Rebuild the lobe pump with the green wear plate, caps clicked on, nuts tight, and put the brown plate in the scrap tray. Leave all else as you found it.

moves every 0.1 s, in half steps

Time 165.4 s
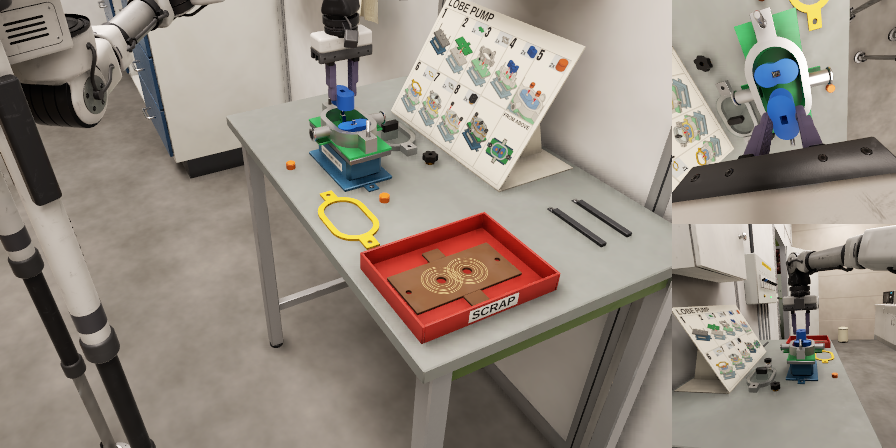C535 R501620531500600500410500457033e416572559

R500516502
R500520500
R498518500
R498516500
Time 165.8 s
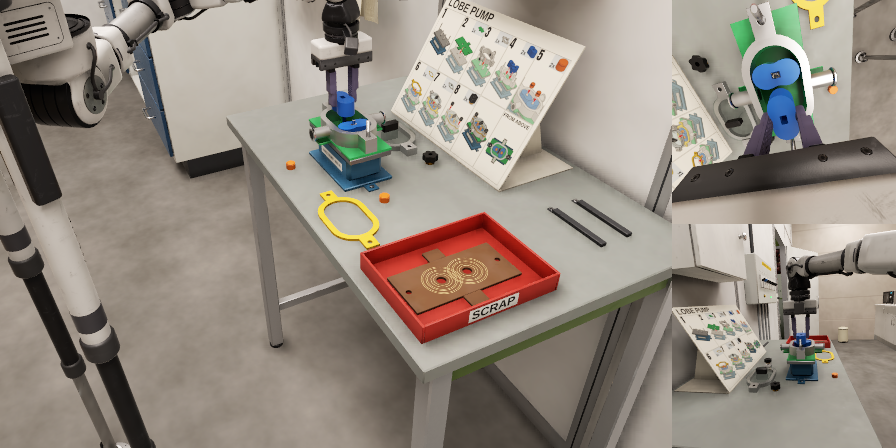C535 R501623531500600500409500458033e416573559

R500516500
R500516500
R500514500
R500508500
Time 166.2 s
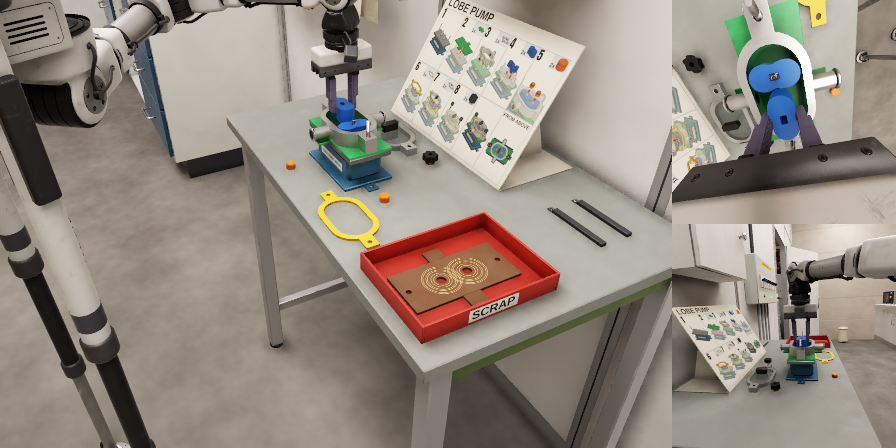C535 R501627531500600500409500458033e416575560

hold
hold
R500512500
R500526500
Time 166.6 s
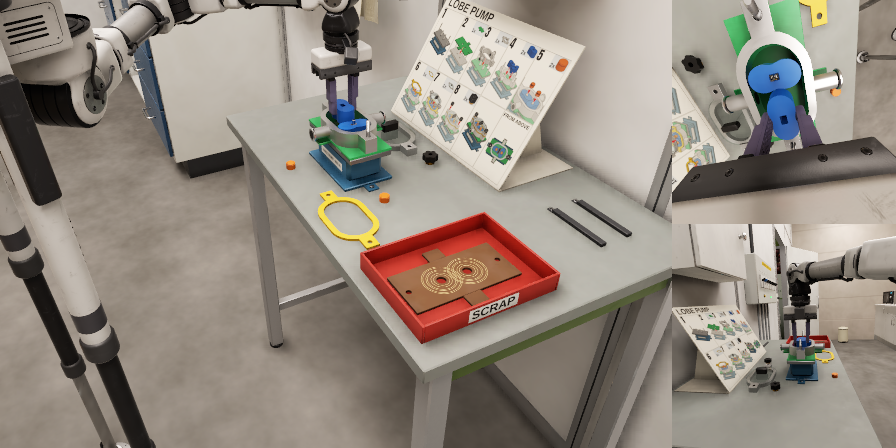C535 R501628531500600500409500458033e416576560

R500528500
R500522500
R500512500
hold
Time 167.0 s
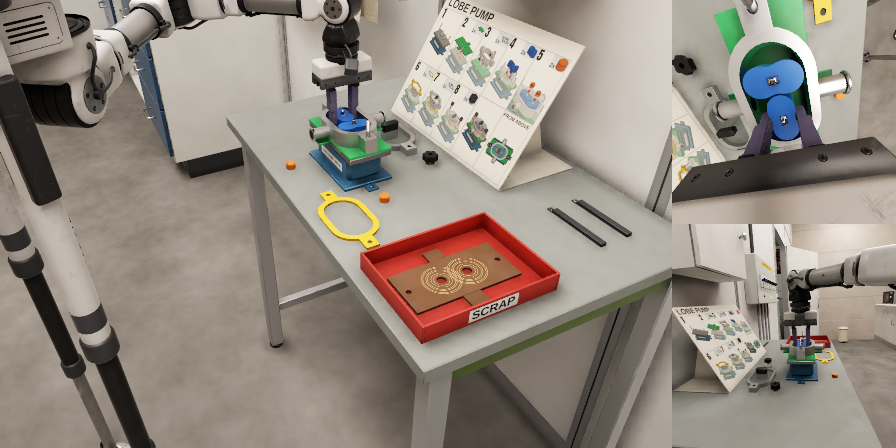C535 R501633531500600500409500458033e416578560

hold
R500504500500502500510
R500504500500502500506
hold
hold
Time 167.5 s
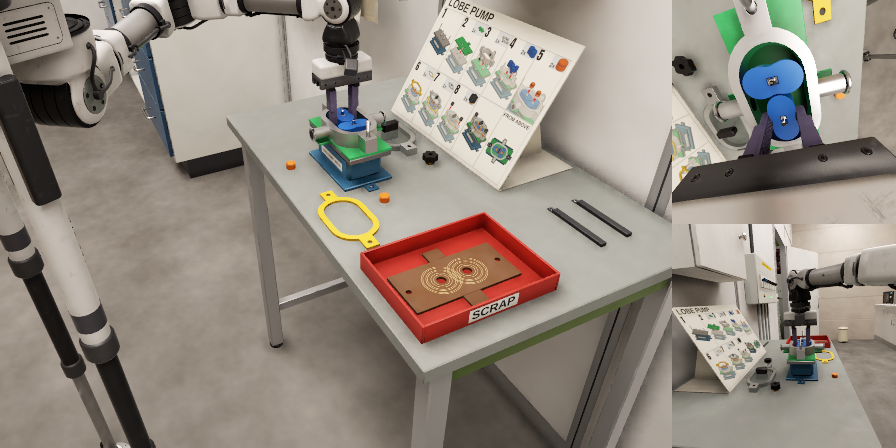C535 R501633531500600500409500458040e416578560

R500502500
hold
hold
hold
R500480500
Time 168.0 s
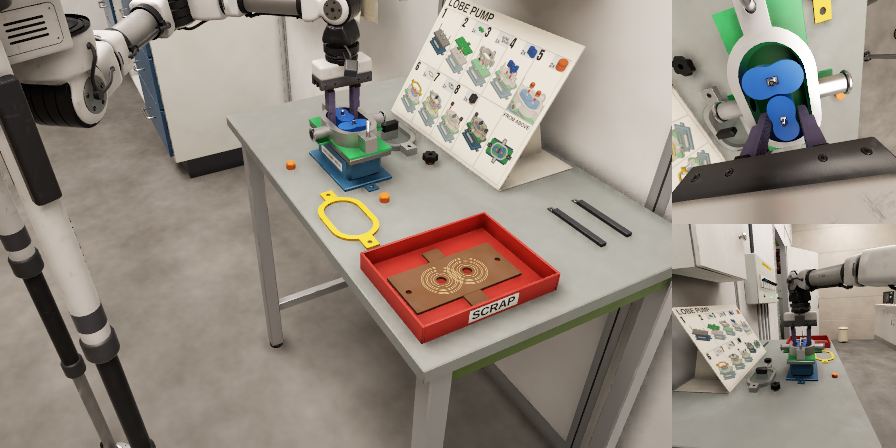C535 R501633531500600500409500458039e416578560

R498460500500498500500
R494446498500496500500
R484446497500492500497
R460472492500478500500
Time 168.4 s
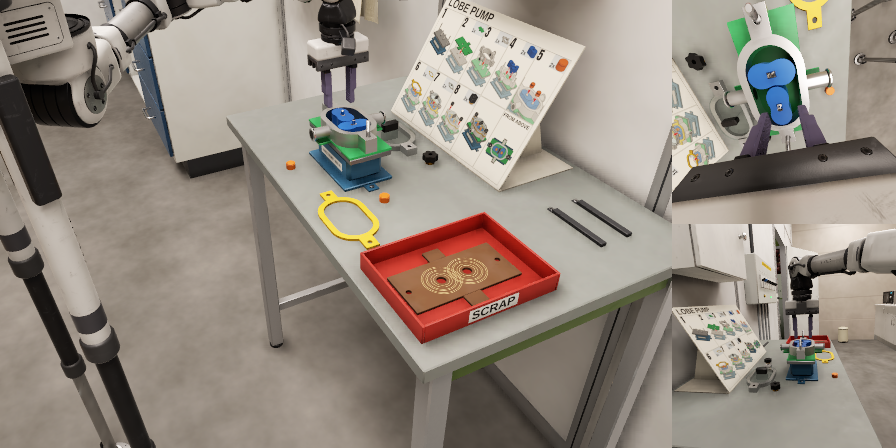C535 R499623531500600500410500455039e414573560

R435506486500464500500
R413532481500454500500
R405546478500450502500e421516515
R413562481500454502500
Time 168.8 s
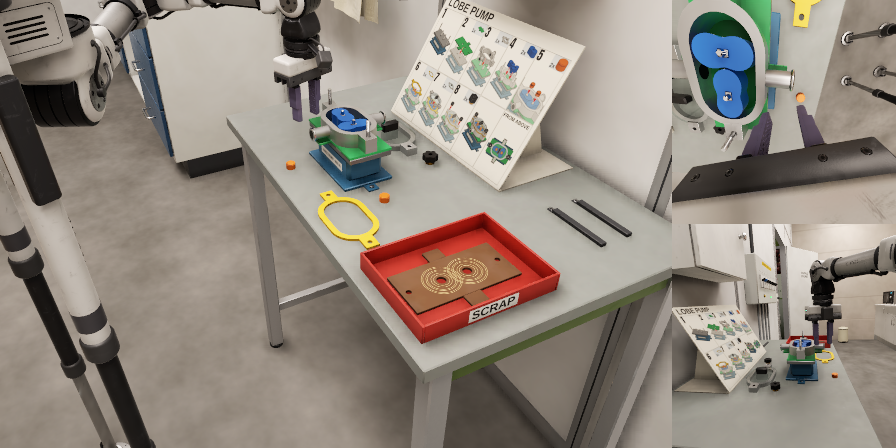C535 R480629527500600500432501427036e400573563

R431572486500462502500
R458564491500478500500
R484548497500490500500
R496526500
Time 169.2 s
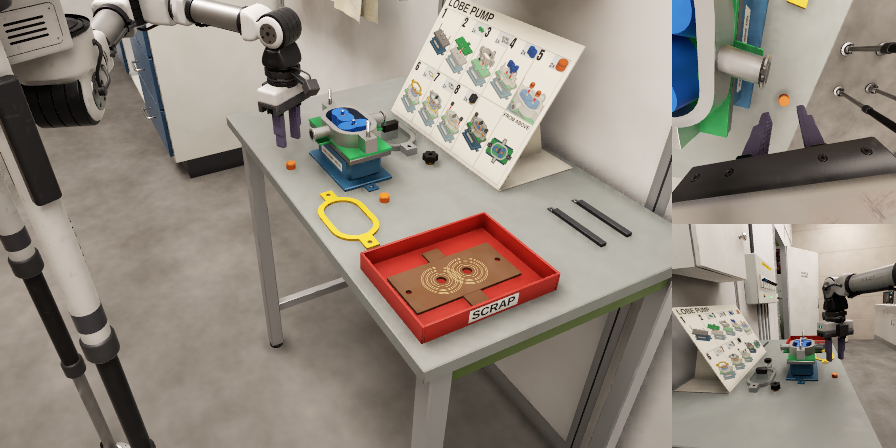C535 R473642525500600501444501417036e391578564

R500510498
hold
R500500500
hold
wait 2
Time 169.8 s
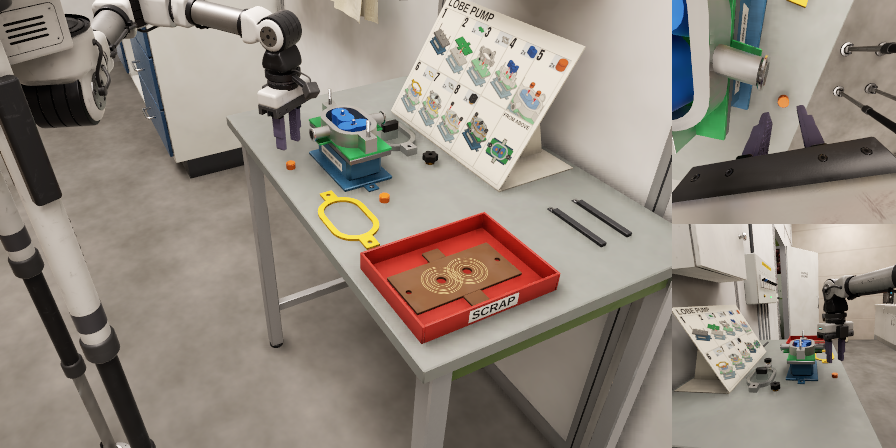C535 R473642525500600500443500418036e391579564

R500516500
R500534502
R502552502
R500558502
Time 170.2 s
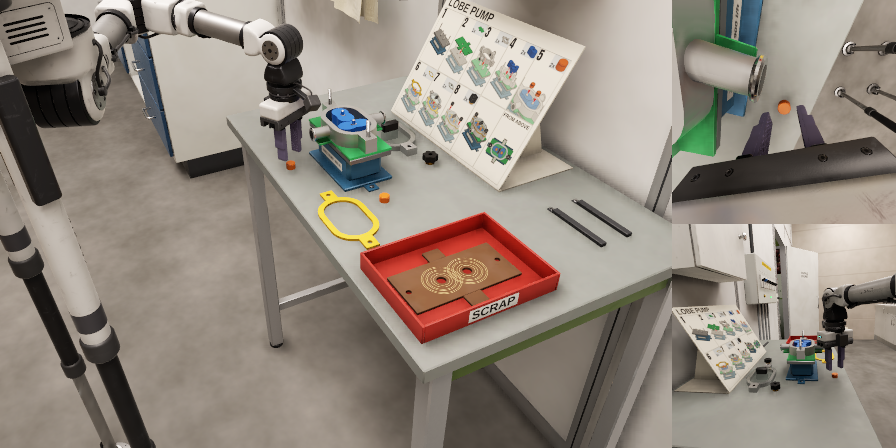C535 R473650525500600500443500418036e392582564

R500548500
R500532500
R500516500
hold
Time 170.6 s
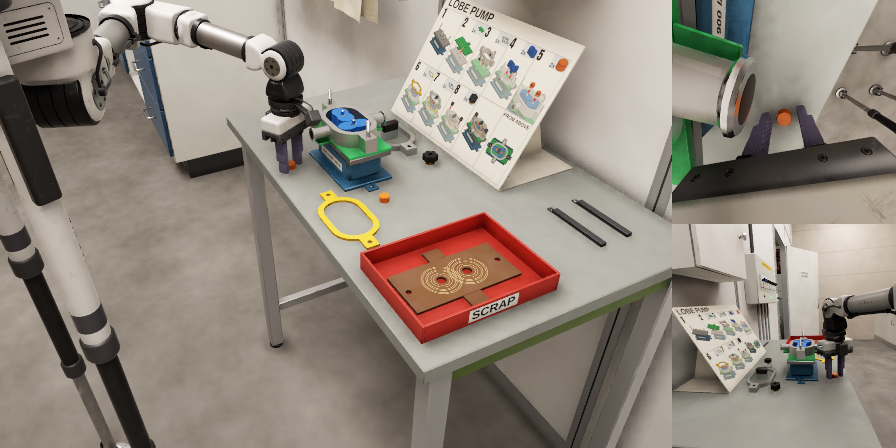C535 R473656525500600500443500418036e392586565

hold
R500498500500500500464
hold
hold
hold
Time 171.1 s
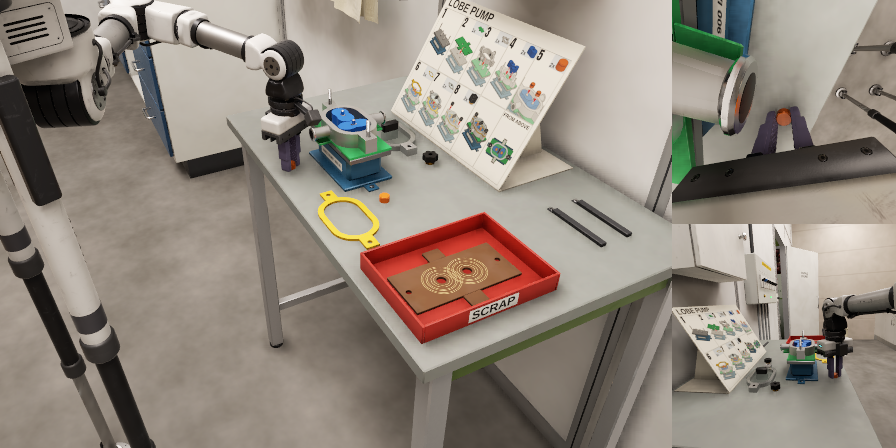C535 R473656525500600500443500418019e392586565

hold
hold
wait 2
R500486500
R500466500
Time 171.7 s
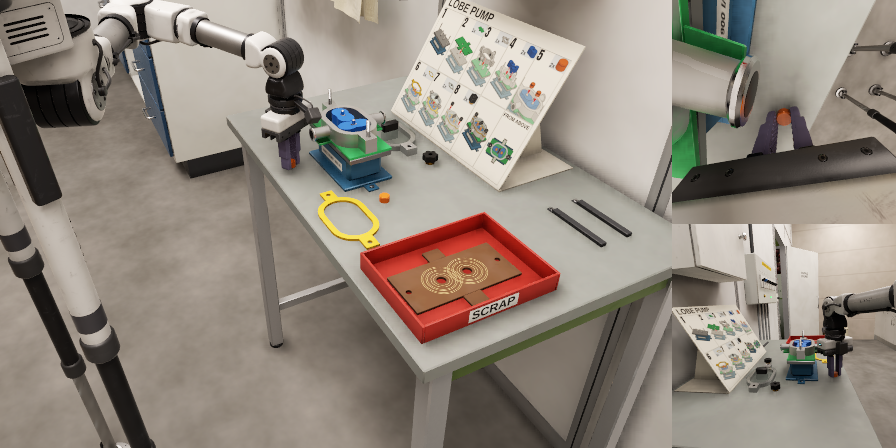C535 R473655525500600500443500418019e392585565

R504440500500502500500
R510420503500506500500
R524410505500512500500e518466495
R538412506498520502500
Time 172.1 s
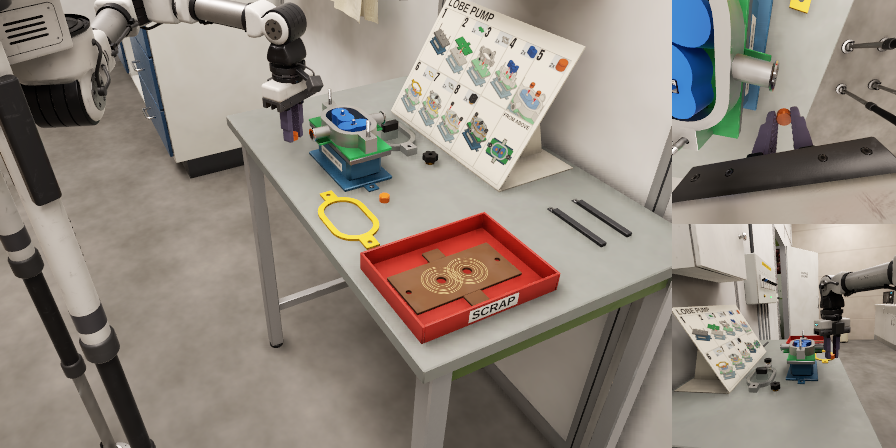C535 R476637526500600500438500421019e393578564

R556420509498530502500
R569430514500538500500
R579440517500542498500
R579452517500542498500
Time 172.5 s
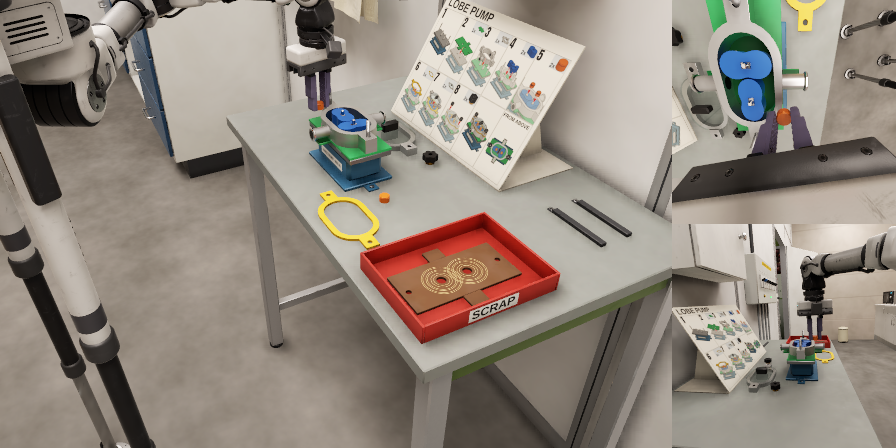C535 R491623529500600499419499442019e405572562

R567470514502536498500
R552490509502526500500
R532510506500516500500
R514524503
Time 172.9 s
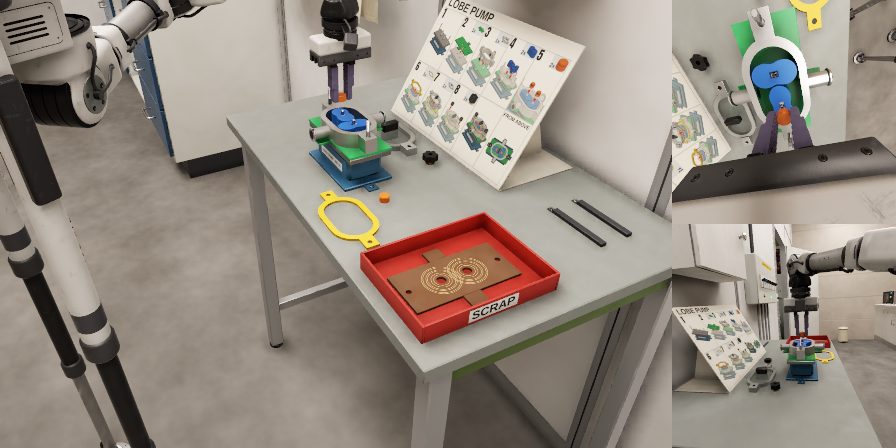C535 R501622531499600500410499457019e416572559

R504520502500502498500
hold
hold
hold
R500508500
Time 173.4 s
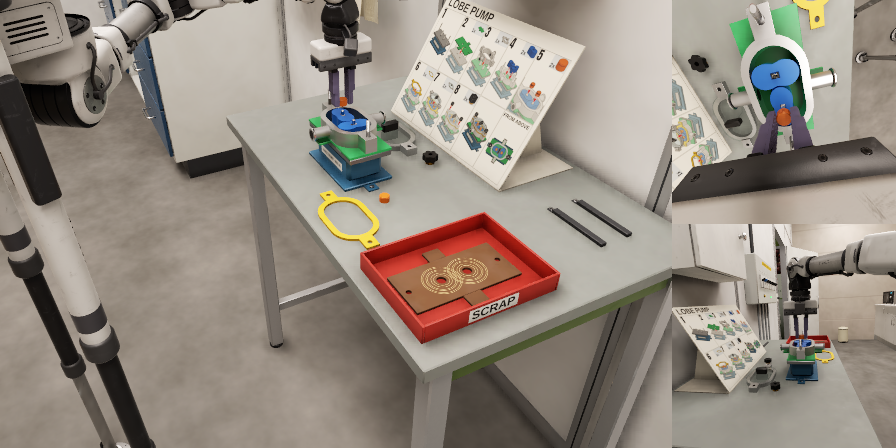C535 R501623531500600500410500457019e416573559

R500516500
R500520500
R500518500
R500516500
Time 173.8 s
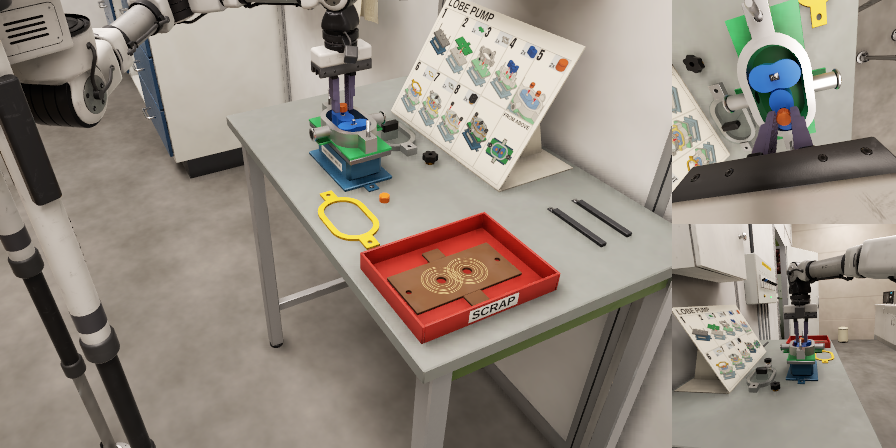C535 R501627531500600500410500457019e415575560

R500514500
R500514500
R500512500
R500514500
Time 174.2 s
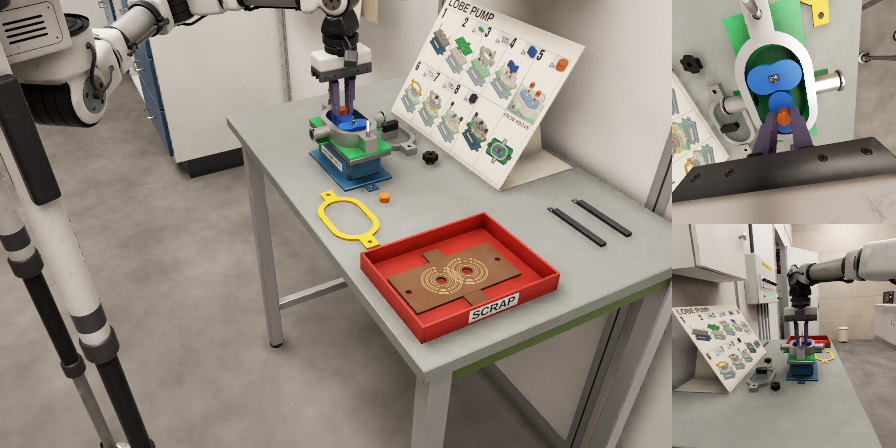C535 R501629531501600500410501457019e415576560

R500512500
hold
hold
R500504500
R500496500
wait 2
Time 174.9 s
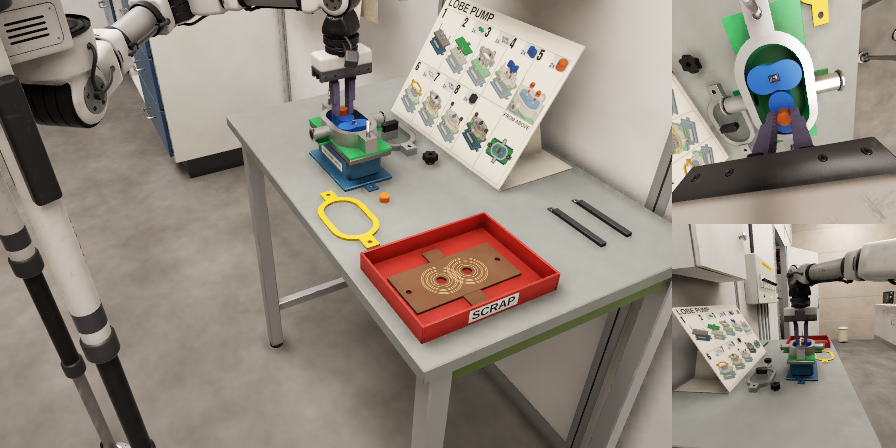C535 R501629531500600500410500457019e416576560

R500494500500500500513
hold
hold
hold
hold
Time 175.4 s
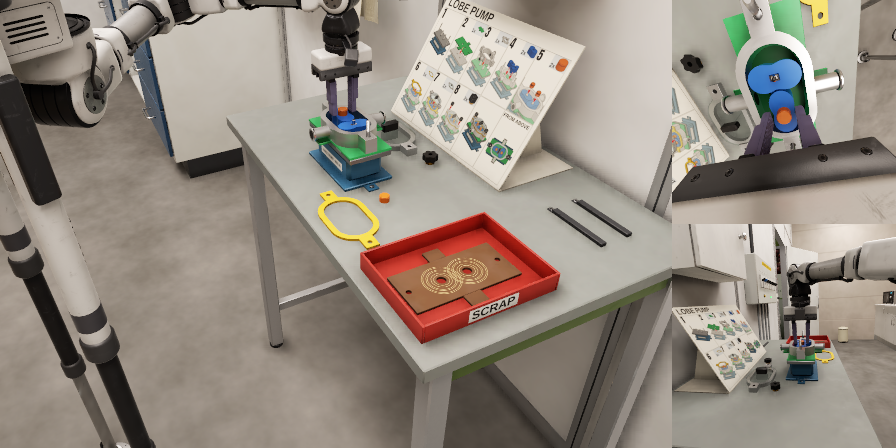C535 R501628531500600500410500457032e416575560

hold
hold
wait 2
R500484500
R502470496500500500504
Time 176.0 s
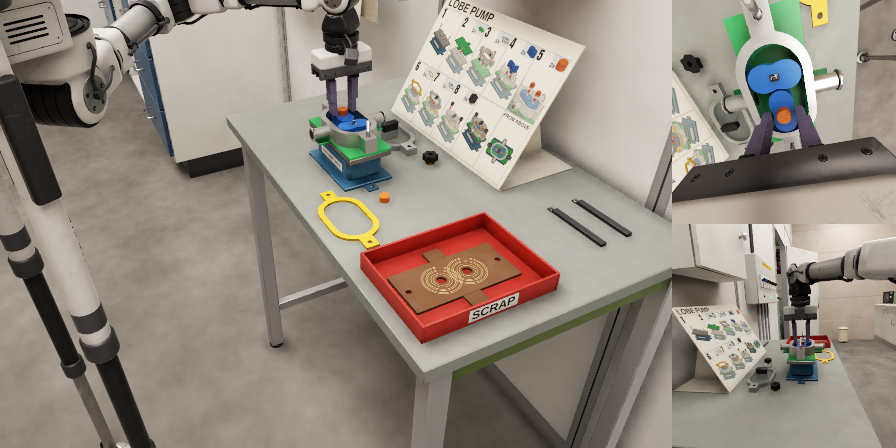C535 R501627531500600500410500457032e416575560

R509470483
R516482465
R530496440
R539508416
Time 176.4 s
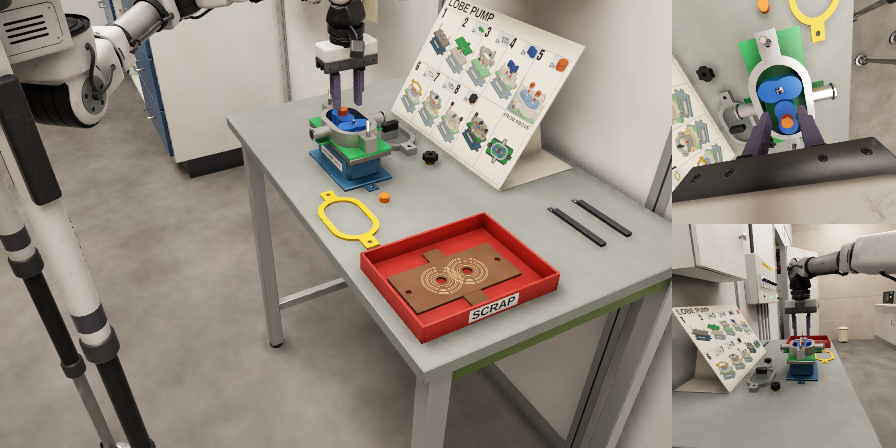C535 R505623524500600500410500457036e421572557

R546514405
R546516403
R546522405
R543532410
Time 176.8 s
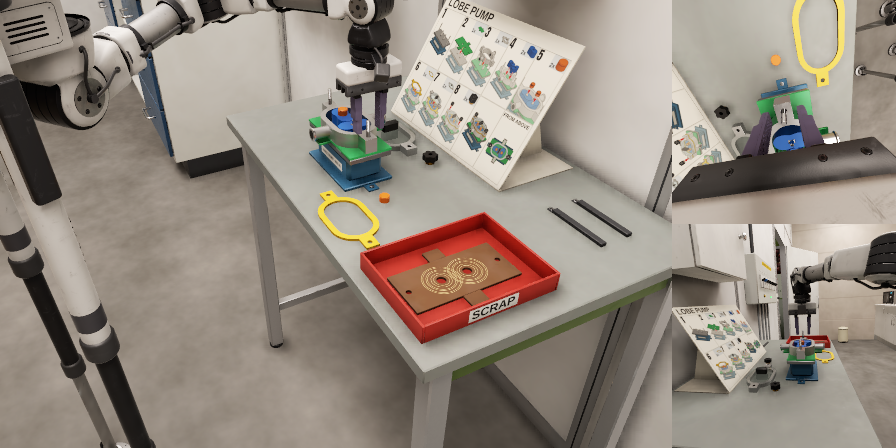C535 R514626503500600500410500457036e437572549

R537554426
R525572447
R514566473
R505548490
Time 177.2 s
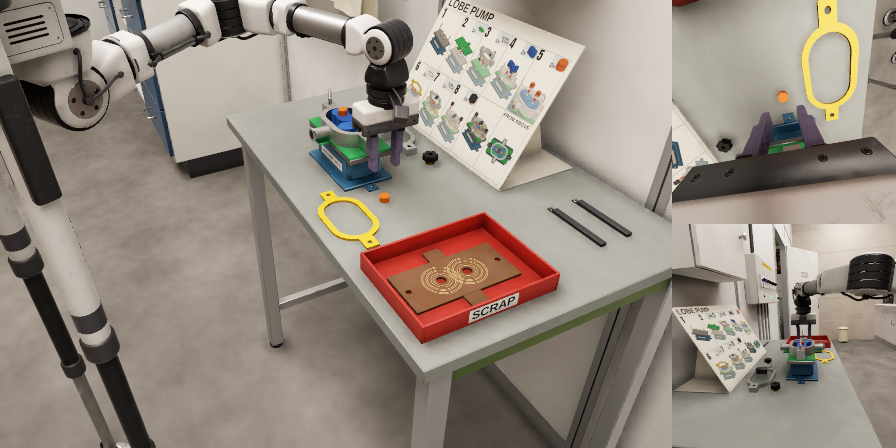C535 R520639491499600500410500457036e447578543

R500524498
hold
R500500502
hold
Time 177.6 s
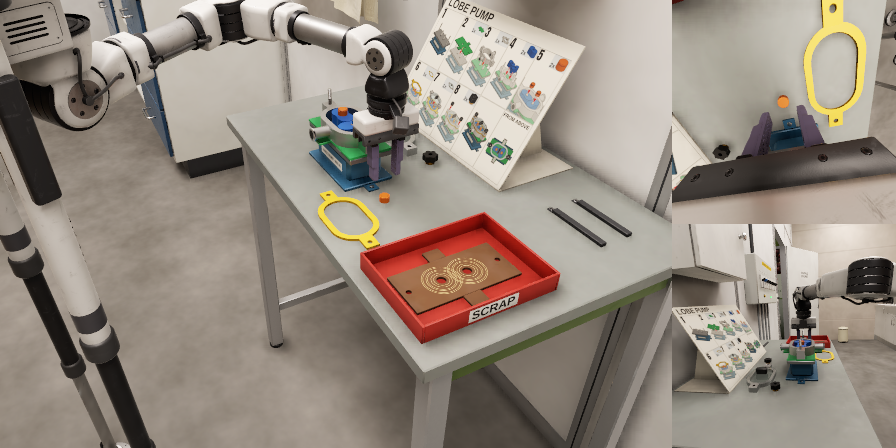C535 R520642491500600500410500457036e447580544

R500500500
hold
hold
R500516500
R502534502
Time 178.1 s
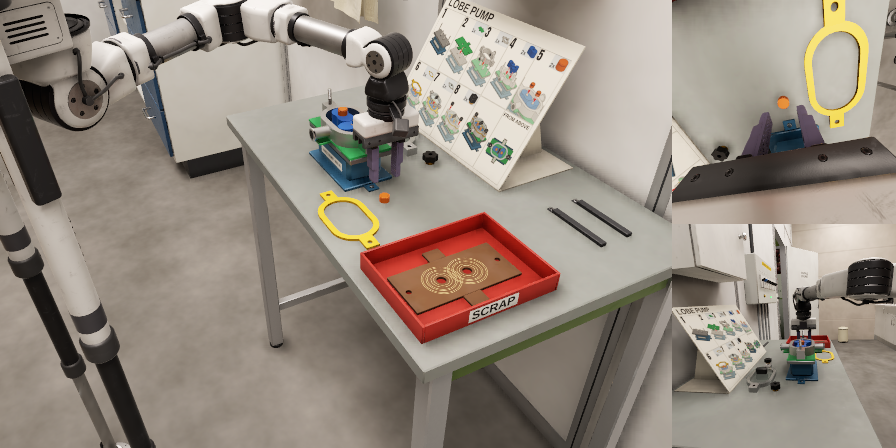C535 R520644491500600500410500457036e447580544

R502552502
R502560500
R500550500
R500532500
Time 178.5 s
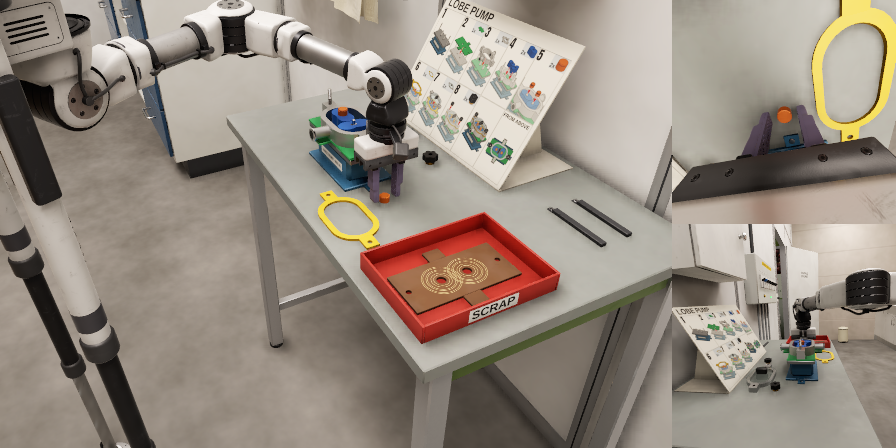C535 R520655491500600500410500457036e448586544

R500514500
R500504500
hold
R500500500500500500464
hold
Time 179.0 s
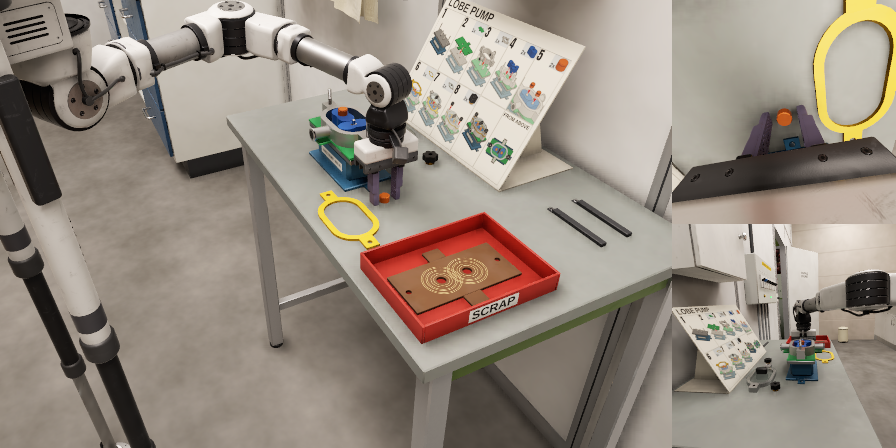C535 R520657491500600500410500457033e448587544

hold
hold
hold
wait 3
R500484500e500500500
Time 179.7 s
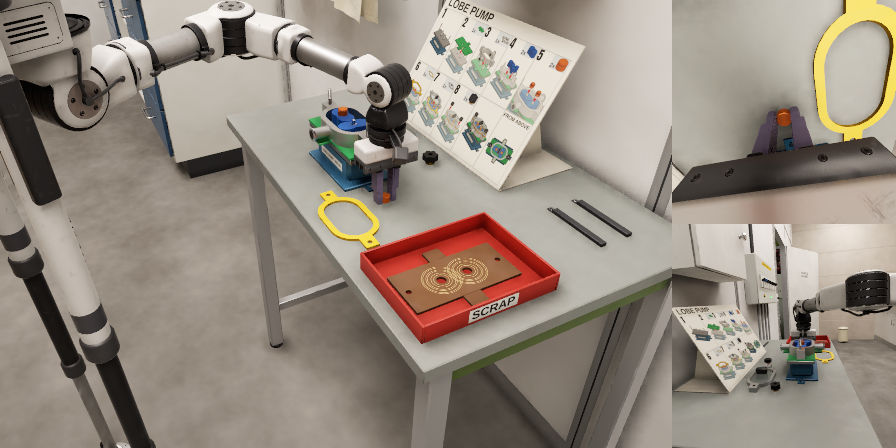C535 R520657491500600500410500457019e448587544

R500462500
R498434500
R500412500
R498400502
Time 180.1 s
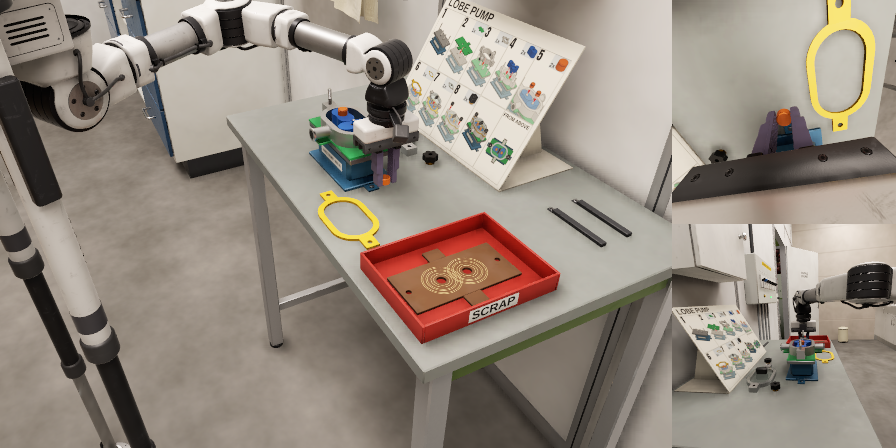C535 R520644491500600500410500457019e447581544

R496396508
R489400523
R480408539
R470424560
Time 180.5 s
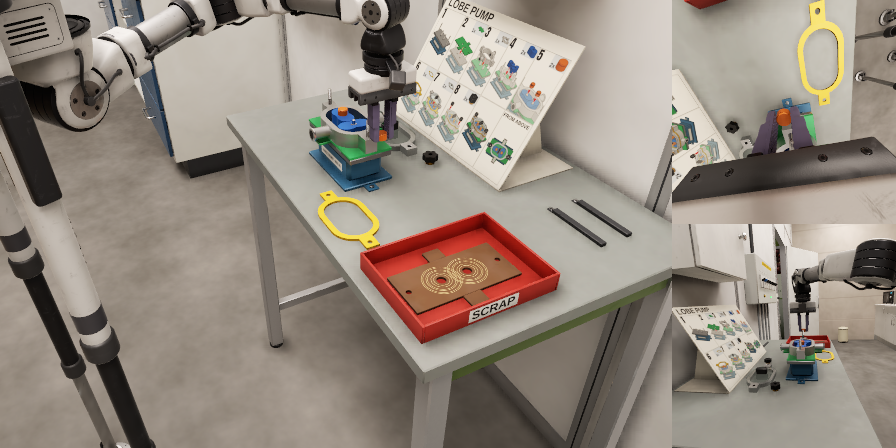C535 R519625495500600500410500457019e443571545

R463442576
R459462584
R461482584
R468518568
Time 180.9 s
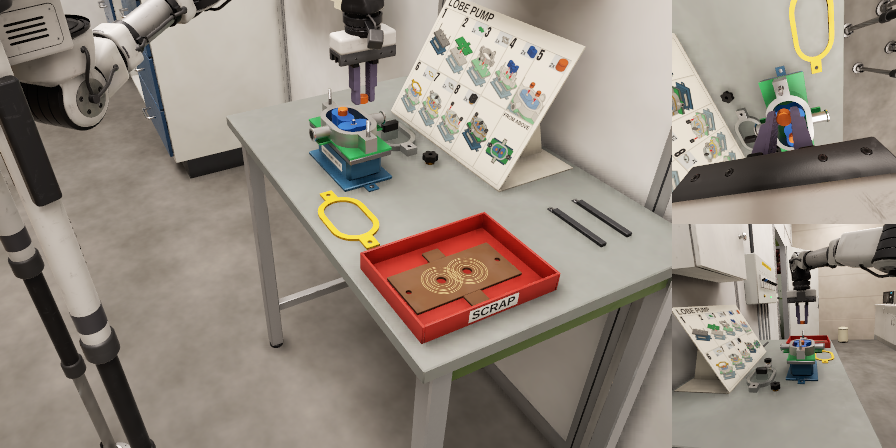C535 R510613513500600500410500457019e429567552

R477546549
R488552527
R495542510
R498522502
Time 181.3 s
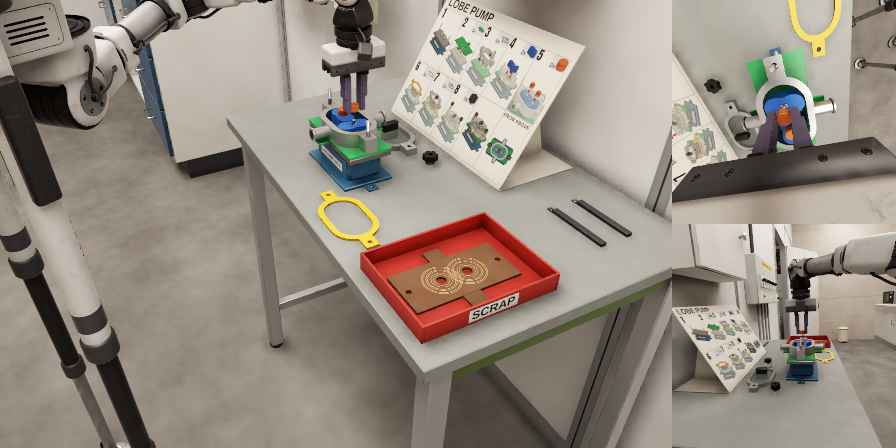C535 R507623520500600500410500457019e424572556

R500508500
hold
hold
R500508500
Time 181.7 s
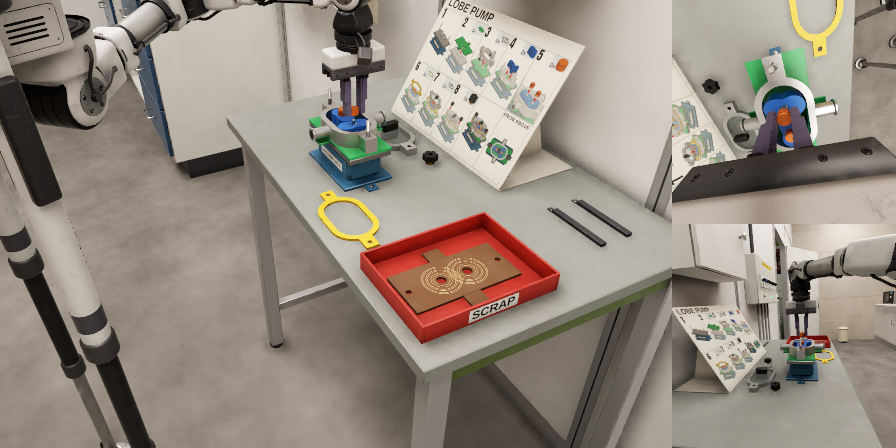C535 R507624520500600500410500457019e424572556

R500516500
R500520500
R500518500
R500516500
